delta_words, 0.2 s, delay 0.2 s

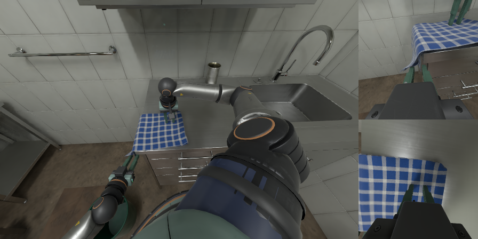R -49 476 419, -2 99 14, 99 0 12, 25. L -215 540 247, 3 42 91, 100 -1 -3, 20. Head -48 48. Camera 1402, 0 74 67, 100 0 0

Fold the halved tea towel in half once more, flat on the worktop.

R down 3 tipaway 0 L right 3 away 1 cw 1 close 20
